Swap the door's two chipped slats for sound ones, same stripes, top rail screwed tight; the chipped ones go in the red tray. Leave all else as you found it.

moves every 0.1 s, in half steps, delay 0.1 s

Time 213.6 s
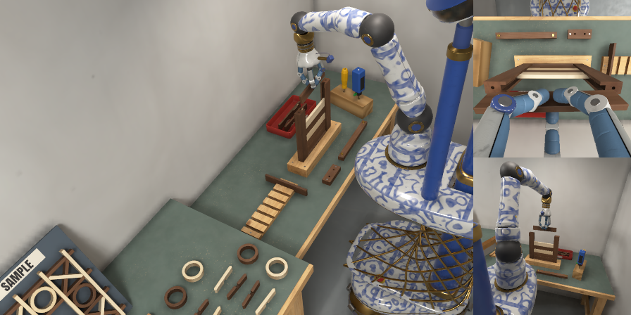C544 R530760609511599492410507456011t500487646i510504645m486508647e573679552

R499524498501502493500
R497530499501502491500
R500528500500504494500
R502520499500502496500
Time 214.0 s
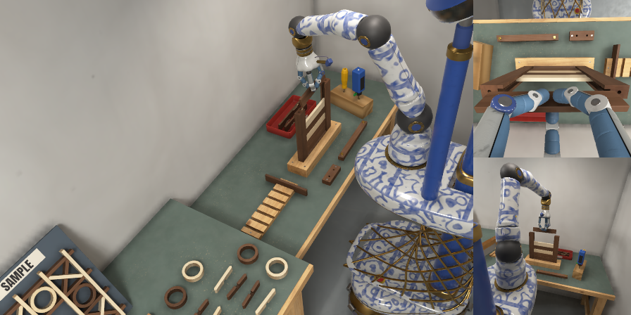C544 R531765608516598492410512458011t500487646i510504645m486508647e569680552

R500512500
R494504502
R491502506
R493500503
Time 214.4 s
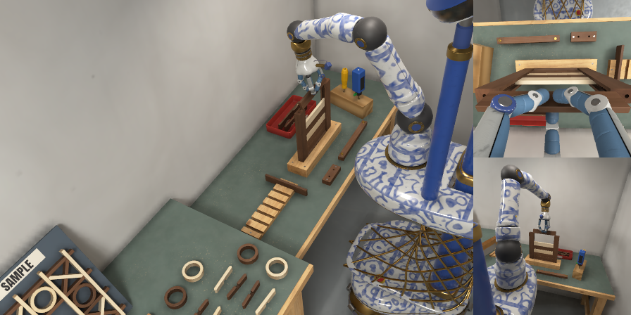C544 R530767609517598492410513458011t500487646i510504645m486508647e567681553

R495498498
R500498494501502502500
R503500492501504504500
R507502495499504507500
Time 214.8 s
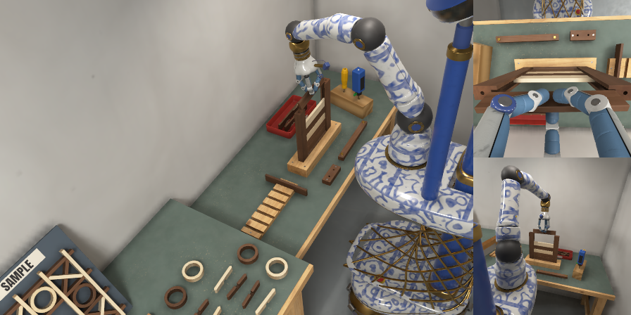C544 R529767608517598493410512459011t500487646i510504645m486508647e568681552

R506504498495504509500i499502500
R503504501496500506500
R498502501498496505500
R498500501500494504500
